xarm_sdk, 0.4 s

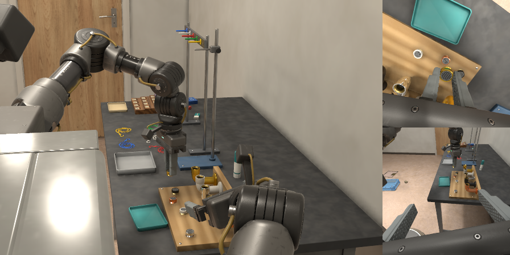R 471 -29 326, -18 92 -34, 95 26 20, 110. L 427 532 130, 1 0 -100, -35 94 0, 22. Camera 311 -854 758, 12 93 -33, 99 -12 2
right.set_servo_cartesian([471.0, -28.6, 326.0, 149.8, -66.7, 133.4])
right.set_gripper_position(850)
left.set_servo_cartesian([427.0, 532.5, 130.2, 179.9, 0.6, -159.8])
left.set_gripper_position(174)

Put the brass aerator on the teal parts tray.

right.set_servo_cartesian([471.4, -28.6, 325.9, 149.8, -66.7, 133.3])
left.set_servo_cartesian([365.5, 477.1, 78.5, 180.2, 0.0, -170.0])
left.set_gripper_position(98)
